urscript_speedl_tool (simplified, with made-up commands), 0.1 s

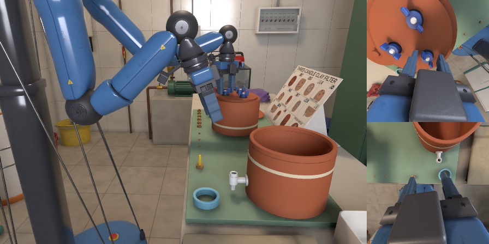R 75 196 627, 35 94 1, 13 -4 -99, 62. L 176 229 1051, 0 100 1, -87 1 -50, 48. Base. Camera 1223, 0 33 94, 100 1 0

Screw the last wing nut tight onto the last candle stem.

right: speedl(in_tool([0.000, 0.000, 0.000, 0.00, 0.00, 0.00]), a=5)
right: rq_move(88)
left: speedl(in_tool([-0.004, -0.001, 0.001, 0.00, -0.01, -2.08]), a=5)
left: rq_move(125)
set_base([0.000, 0.000, 0.00])
